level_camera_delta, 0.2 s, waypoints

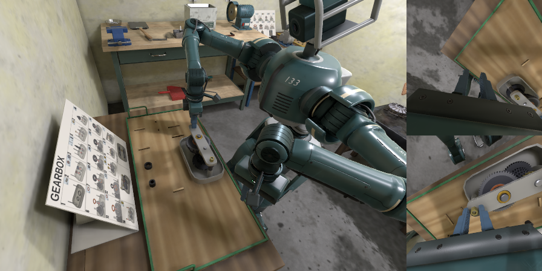R -6 539 659, 0 100 0, 15 0 -99, 22. L 154 470 270, 1 100 0, -77 1 64, 25. Base. Camera 676, 4 68 73, 100 -7 0

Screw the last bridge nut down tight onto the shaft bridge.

R500500500500441500500 L500500500 B500500500
